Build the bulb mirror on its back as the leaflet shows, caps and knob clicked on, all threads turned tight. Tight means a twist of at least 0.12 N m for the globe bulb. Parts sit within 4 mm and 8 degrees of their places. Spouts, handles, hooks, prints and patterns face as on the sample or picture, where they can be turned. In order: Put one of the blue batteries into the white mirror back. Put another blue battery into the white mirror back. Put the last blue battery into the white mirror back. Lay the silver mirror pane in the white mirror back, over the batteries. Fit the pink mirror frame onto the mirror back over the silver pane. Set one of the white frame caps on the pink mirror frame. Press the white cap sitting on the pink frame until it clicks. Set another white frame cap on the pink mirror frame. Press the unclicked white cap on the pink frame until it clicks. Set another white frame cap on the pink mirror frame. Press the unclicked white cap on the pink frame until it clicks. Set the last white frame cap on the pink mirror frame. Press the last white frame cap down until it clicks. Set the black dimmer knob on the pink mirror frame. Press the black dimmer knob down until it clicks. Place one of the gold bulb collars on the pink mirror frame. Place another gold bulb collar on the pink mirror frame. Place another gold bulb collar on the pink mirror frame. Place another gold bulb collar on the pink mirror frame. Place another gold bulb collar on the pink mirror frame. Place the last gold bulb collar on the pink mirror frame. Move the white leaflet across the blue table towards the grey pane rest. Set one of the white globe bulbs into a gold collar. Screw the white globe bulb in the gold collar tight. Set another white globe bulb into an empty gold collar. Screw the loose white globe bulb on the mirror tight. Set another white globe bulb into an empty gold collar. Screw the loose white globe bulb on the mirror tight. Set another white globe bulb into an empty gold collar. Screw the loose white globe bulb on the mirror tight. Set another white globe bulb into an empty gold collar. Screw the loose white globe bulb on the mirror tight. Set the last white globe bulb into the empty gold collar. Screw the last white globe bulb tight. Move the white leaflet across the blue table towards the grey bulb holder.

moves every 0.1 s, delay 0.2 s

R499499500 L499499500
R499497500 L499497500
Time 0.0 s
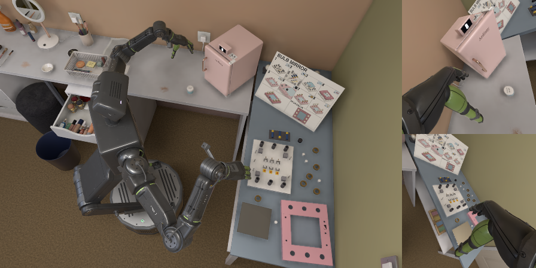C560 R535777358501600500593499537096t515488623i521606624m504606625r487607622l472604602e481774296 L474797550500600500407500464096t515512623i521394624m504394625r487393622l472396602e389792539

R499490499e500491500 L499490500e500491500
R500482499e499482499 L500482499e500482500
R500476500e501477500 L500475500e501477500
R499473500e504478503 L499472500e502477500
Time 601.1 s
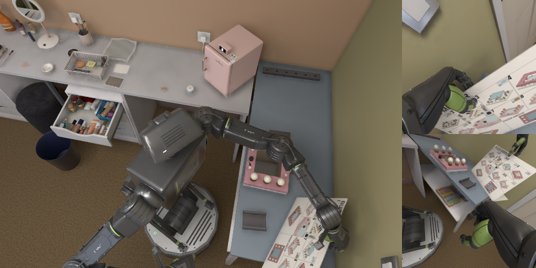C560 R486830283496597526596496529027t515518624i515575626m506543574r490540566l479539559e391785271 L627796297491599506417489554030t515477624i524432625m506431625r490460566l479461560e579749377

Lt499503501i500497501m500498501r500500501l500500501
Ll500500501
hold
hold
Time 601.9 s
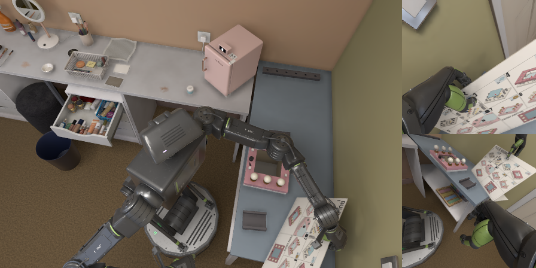C560 R486830283496597526596496529027t515518624i515575626m506543574r490540566l479539559e391785271 L626798297491599506417489554027t515474624i523432626m506432625r490460566l479461560e579749378

hold
Lt500496501i500507500m500505500
Lt500496501
Lt500495500i500507499m500506500
Lt500493499i500507499m500506499
Li500506500m500506500
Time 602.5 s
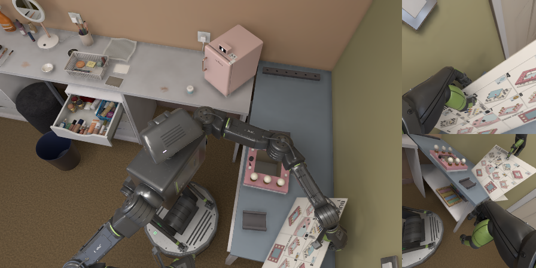C560 R486830283496597526596496529027t515518624i515575626m506543574r490540566l479539559e392785271 L627797297491599506417489554020t515472625i523437626m506436626r490460566l479461560e579749378

Lt500495500m500505500
Lt500496500i500505500m500505500
Lt500496500i500506500m500505500
Lt500495500i500501499m500505500
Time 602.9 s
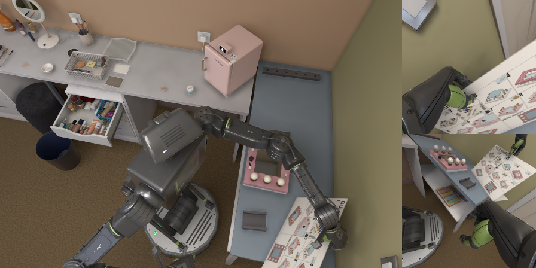C560 R486830283496597526596496529027t515518624i515575626m506543574r490540566l479539559e392785271 L627798297491599506417489554007t515465624i523444626m506442625r490460566l479461560e579749378

Lt500495498i499504498m500502499
Lt502483493i498510496m499506496r500500498l500500498
Lt503474487i497514494m499512492r500500497l501500497
Lt504471486i496515493m499513492r500500497
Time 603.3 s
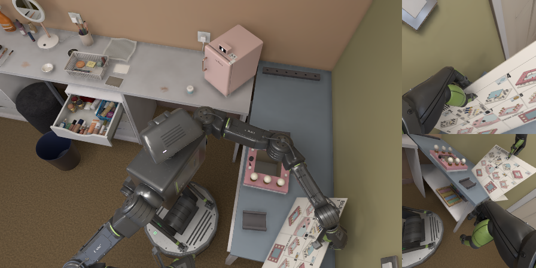C560 R486830283496597526596496529027t515518624i515575626m506543574r490540566l479539559e391785271 L627797297491599506417489554001t515463625i524446626m506447626r490460566l479461560e579749378

Li496515493r500500497l501499497
Lr500500497
Lm497513493r500500497l500500498
Lr500500497l500500498
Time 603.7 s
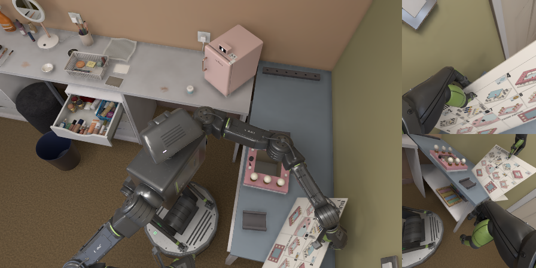C560 R486830283496597526596496529027t515518624i515575626m506543574r490540566l479539559e391785271 L627798297490599506417489554000t515460623i524448625m508448624r490460563l479461556e579749378

hold
L496498503499501499500r500499497l500499498
L492495506
L489492510
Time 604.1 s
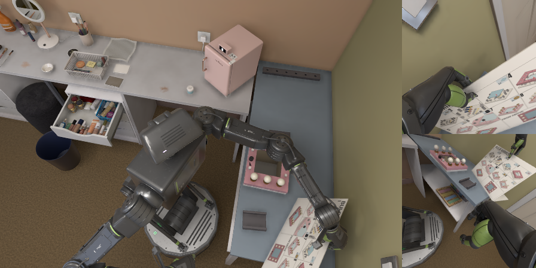C560 R486830283496597526596496529027t515518624i515575626m506543574r490540566l479539559e392785271 L627797297490599506416488554000t517461624i527449625m509448624r490460559l479460554e579749378

L486491512r500499499l500499499
L484489513
L483489513e505491517
L482488513r499499499l500500499
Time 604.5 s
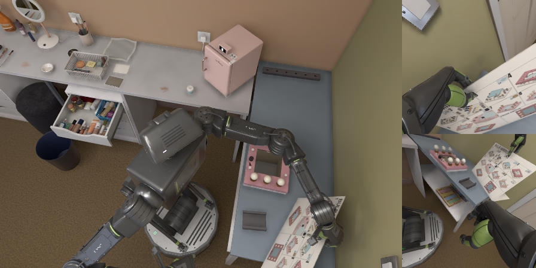C560 R486830283496597526596496529027t515518624i515575626m506543574r490540566l479539559e391785271 L623795299491599506417489554000t517461624i528449625m509448624r490459557l478459552e582748384

L481487514
L481482514t504471486r500498499
L482475513499500500500
L484468511
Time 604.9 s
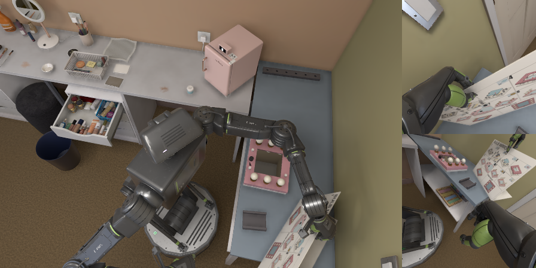C560 R486830283496596526596496529027t515518624i515575626m506543574r490540566l479539559e391785271 L614790305492599506417490554000t516461624i527450625m509448624r490458556l478459551e584745392

L487462509499500499500
L489459507499500498500e498480506
L489457507498500498500e497478504
L490457506e496479503
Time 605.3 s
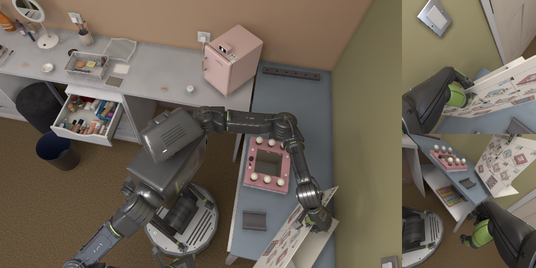C560 R486830283496597526596496529027t515518624i515575626m506543574r490540566l479539559e391785271 L607778309493600505417492555000t516461624i527451624m509448624r490456556l478459551e584739397

L491461507499500499500t506471485e496481502
L492468506499500498500
L494477505
L497486503
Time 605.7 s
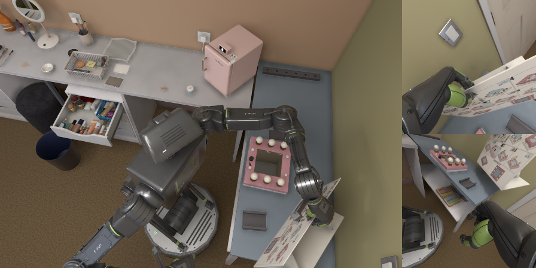C560 R486830283496596526596496529027t515518624i515575626m506543574r490540566l479539559e392785271 L603760312496600503417495555000t516461624i527451624m509448624r490456556l478459551e582730398

hold
hold
hold
hold
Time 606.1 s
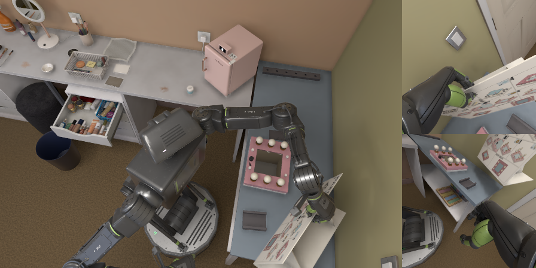C560 R486830283496597526596496529027t515518624i515575626m506543574r490540566l479539559e392785271 L601754312497600502416496555000t516461624i527451624m509448625r490456556l478459551e582727399

B500501501
Lt506470485i493513493m496513492 B501506509
B502517524
B503529542
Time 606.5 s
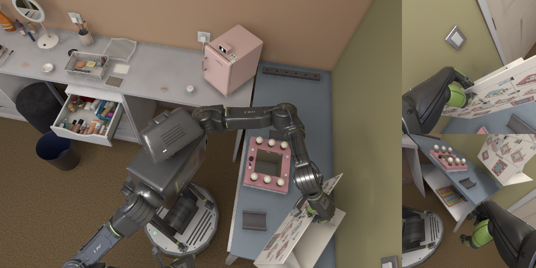C560 R486830283496597526595496529027t515518624i515575626m506543574r490540566l479539559e392785271 L602754313497600502416496555000t516461624i527451624m509448625r490456556l478459551e582727399

B504539556
B505545564
B505548566
B504546564
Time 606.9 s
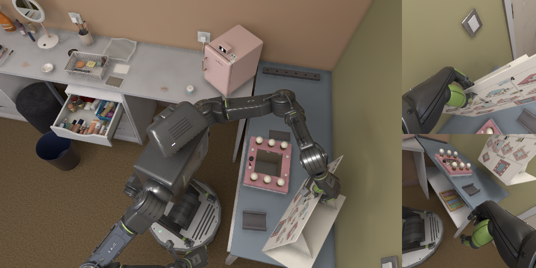C560 R502830295493596525592496540027t515518624i515575626m506543574r490540566l479539559e410785272 L613754336497600502411496545000t516461624i527451624m508447625r490456556l478459551e584728421

Lt508470485i492514494 B504541558
B503531546
B502521531
B501509513
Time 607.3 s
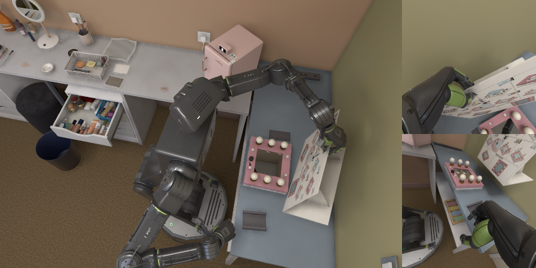C560 R528830320488597523582497557027t515518624i515575626m506543574r490540566l479539559e440785279 L629754383496600501404496527000t516461624i527451624m508448624r490456556l478459551e584727458

hold
Li492515492m497512493
hold
hold
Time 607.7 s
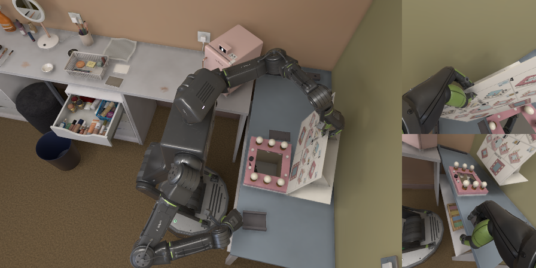C560 R534830328487597522579497561027t515518624i515575626m506543574r490540566l479539559e449785282 L631754396496600501402496522000t517461624i527451625m508448624r490456556l478459551e582727468

Li498514494
hold
Li496517492m502508496
L498498499t504470485i491519490
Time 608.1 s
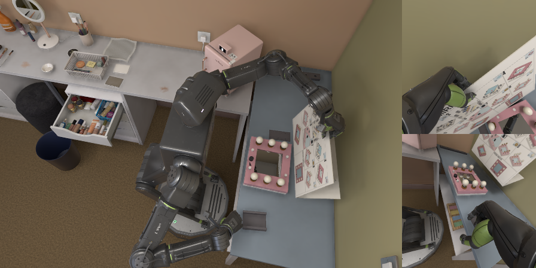C560 R533830327487596523579496561027t515518624i515575626m506543574r490540566l479539559e449785282 L631754394496600501402496522000t516461624i523448626m503450623r490456556l478459551e582728468

Lm501510494
Lt504471485i494517491
L499499505500499500500i496516492
L498500509501498501500
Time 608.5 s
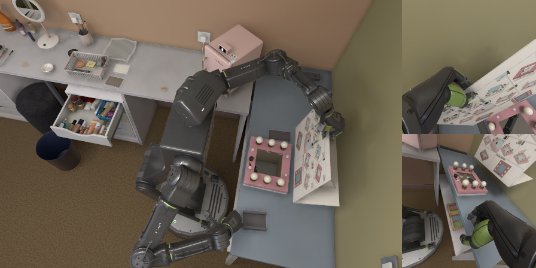C560 R533830327487597523579496561027t515518624i515575626m506543574r490540566l479539559e449785282 L631754394496600501402496522000t518460624i523449625m506448624r490456556l478459551e582727468

L497500513501497501500
L497500516501496501500t501471486i492520490m501508496
L497500521501494501500m501511494
L497500525501493502500
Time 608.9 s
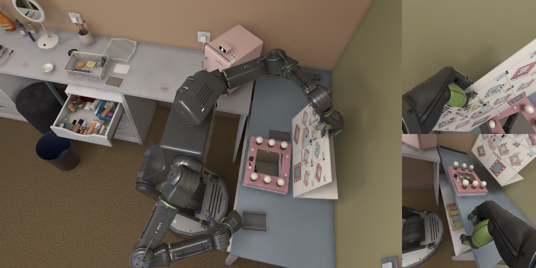C560 R533830327487597523579496561027t515518624i515575626m506543574r490540566l479539559e449785282 L630755396495600502402495520000t520460623i527448625m504449623r490456556l478459551e581728470

L498499529501491502500t503472486i496517492
L498499532501490502500m497509495
L497500536501490502500
L497500538501490502500i500516493e491501523
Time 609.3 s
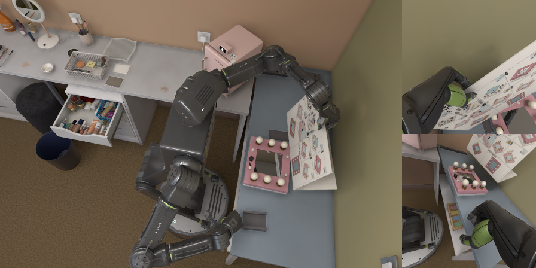C560 R533830327487597523579496561027t515518624i515575626m506543574r490540566l479539559e449785282 L629755407493600502401492509000t517460624i522448625m508449624r490456556l478459551e580728476

L497500539500489502500e490501523
L497499539500489502500t501472486i498518491e490501521
L497500539500489502500i493518491m500509495e489502521
L497499538500489502500m500513493e489502520
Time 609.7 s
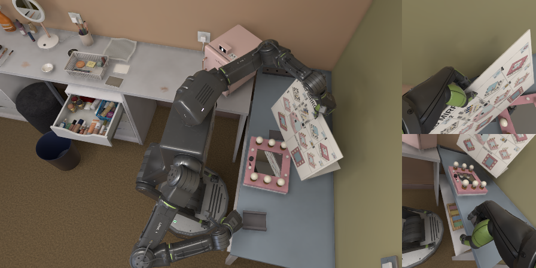C560 R533830327487597523579496561027t515518624i515575626m506543574r490540566l479539559e449785282 L628756423489599502401490493000t519460624i526448626m505449624r490456556l478459551e576729486

L498499538500489502500i496516492e489503519
L498499539500489502500t501472486m498511493e488503519
L497501539500489502500i498516493m497509495
L497500538500489501500
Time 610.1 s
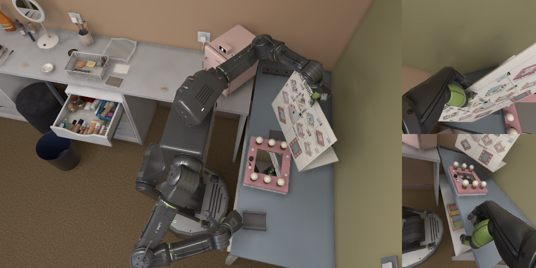C560 R533830327487597523579496561027t515518624i515575626m506543574r490540566l479539559e449785282 L627756439486599499404487477000t517460623i522448625m509448625r490456556l478459551e571730495

L497501538500489500500
L497501538501489500500
L497501538501490500500
L498502538501490500500t501473486m498509495
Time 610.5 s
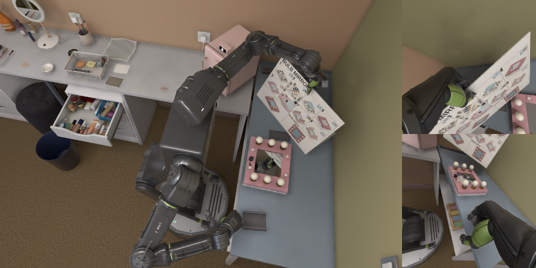C560 R534830327487597523579496561027t515518624i515575626m506543574r490540566l479539559e449785282 L625757456485599496409485461000t516460623i518447626m507449624r490456556l478459551e565733503

L498504537502490499500
L498505537503490497500e484504515
L499506536503490497500
L500507535502490497500
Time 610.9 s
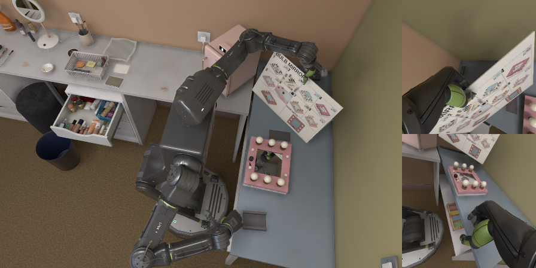C560 R533830327487597523579496561027t515518624i515575626m506543574r490540566l479539559e449785282 L625759472486599496416486447000t515459623i518447626m506448624r490456556l478459551e559736510

L503510532500491498500t500474487i501518492
L505513527499492499500
L506512522499492499500
L505509520499492499500i494513494m499511495
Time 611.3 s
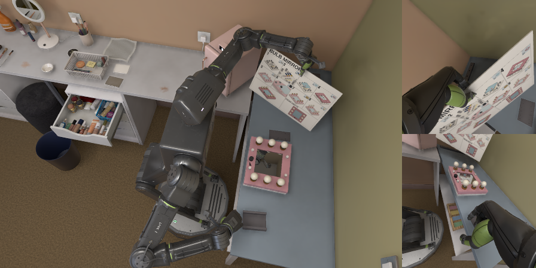C560 R533830327487597523579496561027t515518624i515575626m506543574r490540566l479539559e449785282 L625763487491599496425490435000t516459623i521447626m506448624r490456556l478459551e552739515

L503506516499493499500t501472486i494508496m499515492
L501504513499494499500t504472487m500517491
L500502510500495499500
L500501506500496500500t505473487i496513494m503515491
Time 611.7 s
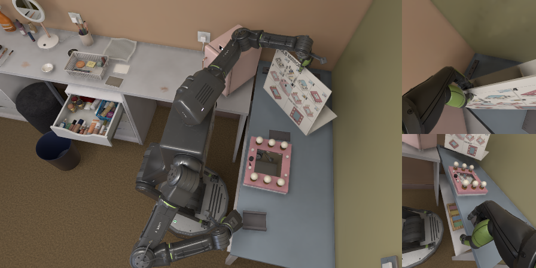C560 R534830327487597523579496561027t515518624i515575626m506543574r490540566l479539559e449785282 L627768496492599493432490427000t511460623i524451624m503444626r490456556l478459551e550741517

L500500503i496516493m504512493
hold
Li495517492m499509495
Lt500472486i492514493
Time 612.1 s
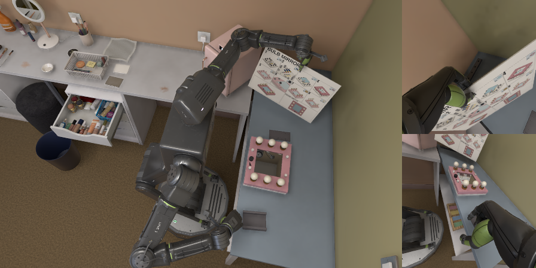C560 R533830327487597523579496561027t515518624i515575626m506543574r490540566l479539559e449785282 L628769499493599492437489423000t515460623i524447626m507448624r490456556l478459551e550741517

Lt502472486i493511494m496513493
Lt504473487i495510495m496516492
hold
Lt507473487i496510495m499517490
